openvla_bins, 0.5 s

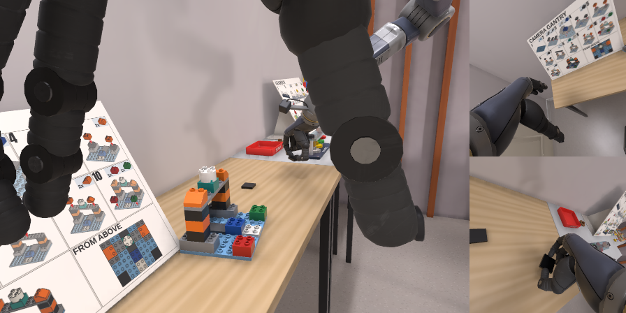R 176 11 883, 5 96 26, -38 -22 90, 16, tips 17 24 107, 17 66 107, 6 44 65, -10 41 58, -21 40 53. L -16 13 96, 5 96 26, 98 0 -21, 96, tips 15 12 123, 21 -106 124, 4 -106 125, -13 -107 122, -28 -104 102. Base. Camera 296, -5 -96 -26

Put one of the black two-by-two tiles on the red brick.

120 149 41 125 81 114 4 127 128 128 128 127 128 128 129 127 128 130 126 128 128 127 128 128 128 128 128 128 255 128 128 128 128 128 128 128 128 128 128 128 128 128 128 128 128 128 128
